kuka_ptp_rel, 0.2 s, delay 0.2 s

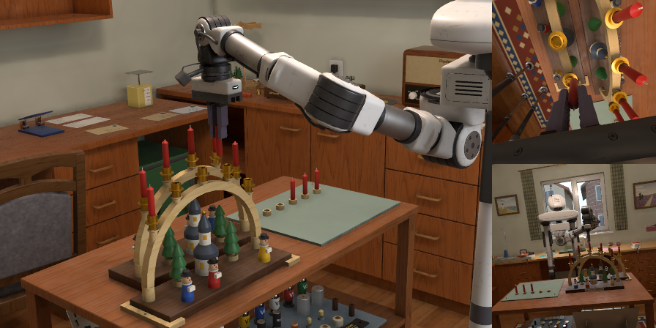R joints -72 110 73 90 69 106 77, 702 200 333, 0 -1 -100, 98 -19 0, 13. Torso joints 635. Base. Camera -143 1484 706, 50 -82 -28, -86 -51 -3

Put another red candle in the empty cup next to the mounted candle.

PTP_REL {A1 0.33, A2 -0.23, A3 1.17, A4 -7.62, A5 2.53, A6 1.20, A7 7.75}
GRIP(0.0)
